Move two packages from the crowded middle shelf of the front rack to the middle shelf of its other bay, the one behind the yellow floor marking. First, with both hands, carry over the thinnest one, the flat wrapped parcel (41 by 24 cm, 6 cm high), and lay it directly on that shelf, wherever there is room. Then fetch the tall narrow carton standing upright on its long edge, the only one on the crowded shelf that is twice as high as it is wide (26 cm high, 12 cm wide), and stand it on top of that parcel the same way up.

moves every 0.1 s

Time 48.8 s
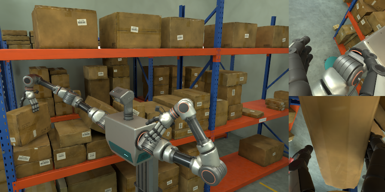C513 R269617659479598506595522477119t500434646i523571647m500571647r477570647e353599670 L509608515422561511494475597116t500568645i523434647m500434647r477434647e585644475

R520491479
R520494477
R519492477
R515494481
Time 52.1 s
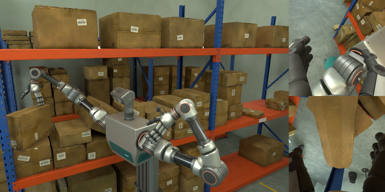C513 R284601646474596500594526477126t500412638i523586640m500586640r477586639e358595676 L510608515421561511495475597116t500568645i523434647m500434647r477434647e585644475

hold
hold
hold
hold
R500500500
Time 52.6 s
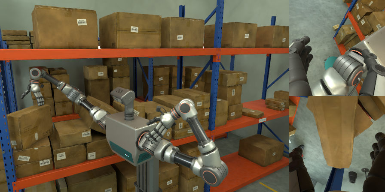C513 R284601646474596500594526477126t500412638i523586640m500586640r477586639e358595676 L510608515421561511495475597116t500568645i523434647m500434647r477434647e585644475

hold
hold
R496506502499501498500
R491513503498501495500
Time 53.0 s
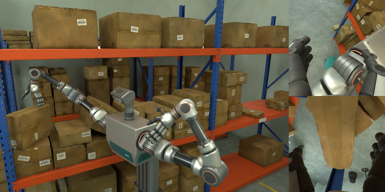C513 R283603647476597499594523475126t500412638i523586640m500586640r477586639e358596676 L510608515421561511495475597116t500568645i523434647m500434647r477434647e585644475

R487520503498500492500
R486524503498500491500
R489524502498500492500
R494522501498500494500t500506503i500495502m500496502r500498501
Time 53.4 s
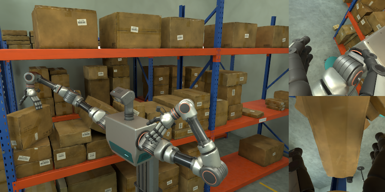C513 R278613648488599496596510475126t500412638i523586640m500586640r477585639e354598670 L510608515421561511495475597116t500568645i523434647m500434647r477434647e585644475

R499519501499500496500t500508505i500493504m500494504r500496503
R501516501499500497500
R501509500m500496503r500497503
R500503500t500501500i500501500m500499501r500499501
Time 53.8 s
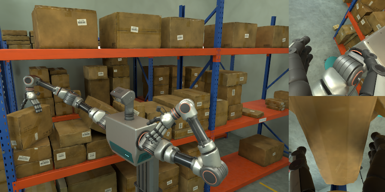C513 R278618648492600495597507475126t500419642i523580643m500580644r477582642e352601671 L510608515421561511495475597116t500568645i523434647m500434647r477434647e585644475

Rt500504502i500499501m500497501r500498501
Rt500501501i500498501m500496502r500496502
Rt500503502i500494503m500494503r500494503
Rt500504502i500494503
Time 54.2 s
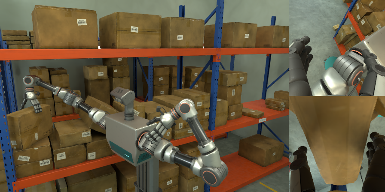C513 R278618648492600495597507475126t500421643i523577645m500575646r477578645e352601671 L510608515421561511495475597116t500568645i523434647m500434647r477434647e585644475

Rt500505501m500495501r500495502
Rt500504501i500496501m500495500r500496501
Ri500494500m500495500r500497501
Rm500495500r500493501
Rt500502500i500495500m500495500
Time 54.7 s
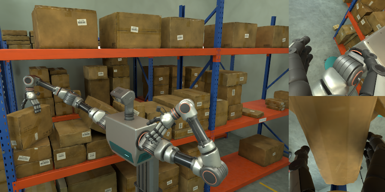C513 R278618648492600495597507475125t500426645i523569646m500568646r477570647e352601671 L510608515421561511495475597116t500568645i523434647m500434647r477434647e585644475

Rt500505500i500495500m500500501r500494500
Rt500505500i500499500m500501500r500498500
Rt500502501i500498501m500497501
Rt500512504i500491502m500491501r500492502
Rt500524506i500484504m500485503r500485504
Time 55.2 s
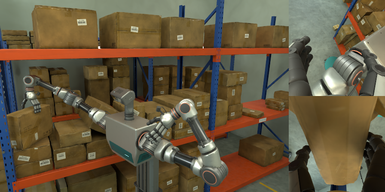C513 R278618648492600495597507475120t500430646i523568646m500567646r477568646e352601671 L510608515421561511495475597116t500568645i523434647m500434647r477434647e585644475

Rt500531505i500480504m500482503r500481504
Rm500482503
Rt500530503i500480503m500481503r500481503
Ri500479503
Rt500529503m500480503r500480503
hold
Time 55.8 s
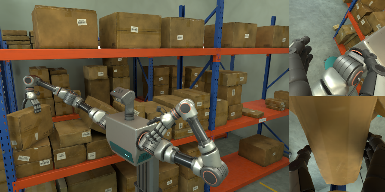C513 R279618648492600495597506475117t500433646i523567647m500567647r477567647e352601671 L510608515421561511495475597116t500568645i523434647m500434647r477434647e585644475

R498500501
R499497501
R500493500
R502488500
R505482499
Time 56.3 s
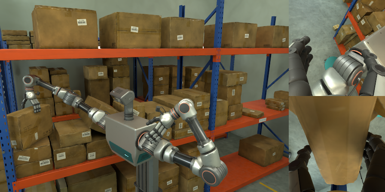C513 R278618648493600495597506475117t500432646i523567647m500567647r477567647e352601670 L510608515421561511494475597116t500568645i523434647m500434647r477434647e585644475

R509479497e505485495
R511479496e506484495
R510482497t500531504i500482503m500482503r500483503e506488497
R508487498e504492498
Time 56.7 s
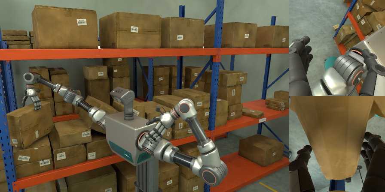C513 R280612647492600495597506475116t500431646i523565647m500565647r477565647e354596669 L510608515421561511495475597116t500568645i523434647m500434647r477434647e585644475

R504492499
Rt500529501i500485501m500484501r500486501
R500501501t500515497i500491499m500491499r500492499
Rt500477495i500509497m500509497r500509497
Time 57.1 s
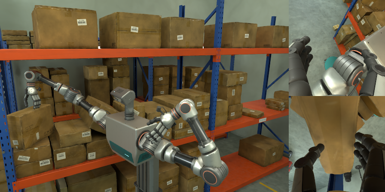C513 R282609647492600495597507475066t500463649i523547649m500546649r477548649e355594669 L510608515421561511495475597116t500568645i523434647m500434647r477434647e585644475

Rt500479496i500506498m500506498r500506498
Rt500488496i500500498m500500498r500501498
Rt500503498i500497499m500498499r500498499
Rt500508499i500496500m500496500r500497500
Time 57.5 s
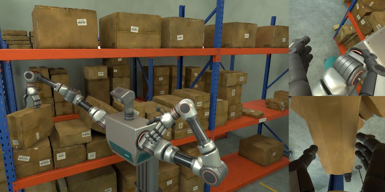C513 R281609647492600495597507475085t500447645i523550647m500549647r477551647e355594669 L510608515421561511495475597116t500568645i523434647m500434647r477434647e585644475

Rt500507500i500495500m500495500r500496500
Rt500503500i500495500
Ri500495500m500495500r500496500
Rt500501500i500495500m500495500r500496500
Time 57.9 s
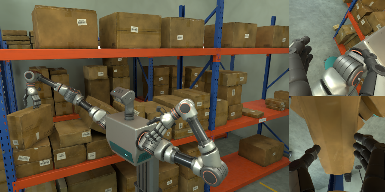C513 R282609647492600495597507475075t500452645i523545647m500545647r477547647e355594669 L510608515421561511495475597116t500568645i523434647m500434647r477434647e585644475

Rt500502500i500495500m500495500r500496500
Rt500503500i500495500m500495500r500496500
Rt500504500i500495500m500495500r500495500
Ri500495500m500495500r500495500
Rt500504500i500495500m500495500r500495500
